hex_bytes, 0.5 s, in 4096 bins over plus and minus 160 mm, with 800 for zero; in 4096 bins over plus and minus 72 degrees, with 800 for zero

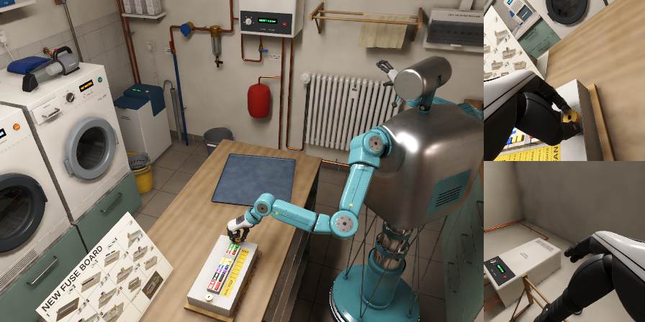R 691 720 1732, -29 22 93, -39 -91 10, 96, tips 15 -12 123, 21 106 124, 4 106 125. L -47 1079 970, 0 100 -1, 100 0 3, 7, tips 17 -31 124, 17 -63 125, 7 -44 66. Base. Camera 2014, -2 58 81, 100 3 0

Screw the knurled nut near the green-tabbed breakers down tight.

8008008008008008000008008008008008008008008008008007F88017F47F89AFFFF8008008008008008008007F37E8800800800
